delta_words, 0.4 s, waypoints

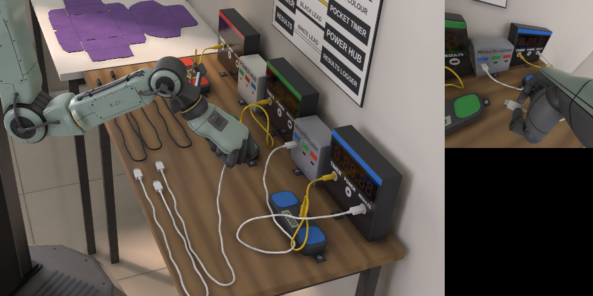R 57 857 1185, 13 95 27, 86 2 -51, 4, tips 23 39 129, 25 69 131, 8 54 76, -13 52 68. Base. Camera 1702, 2 57 82, 100 -4 0

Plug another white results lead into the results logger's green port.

R right 72 up 15 away 9 cw 28 close 4t501512495i502488493m500500500r500500500
